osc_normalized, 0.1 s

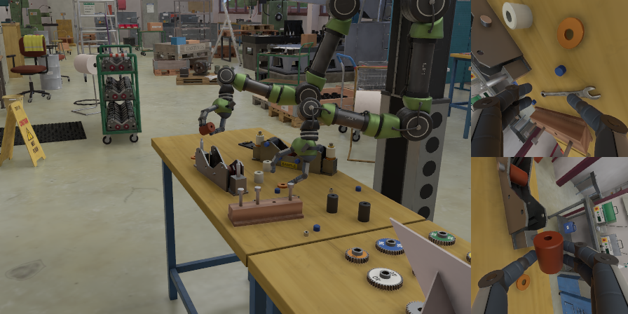R 613 -309 145, 71 43 -56, 63 -5 77, 34, tips 0 -26 144, 12 26 147, -12 25 146. L 489 109 67, 65 -6 -75, -60 56 -57, 53, tips 0 36 145, 12 -35 147, -12 -35 146. Base. Camera 1155 1409 595, -34 -89 -30, -93 36 0

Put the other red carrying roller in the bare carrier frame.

[0.032, 0.047, 0.031, -0.084, 0.003, 0.072, 0.69, 0.000, 0.000, 0.000, 0.000, 0.000, 0.000, 0.000, 0.000, 0.000, 0.000, 0.000, 0.000, 0.213, -0.012, -0.244, 0.15, 0.000, 0.000, 0.000, 0.000, 0.000, 0.000, 0.000, 0.000, 0.000, 0.000, 0.000, 0.000]
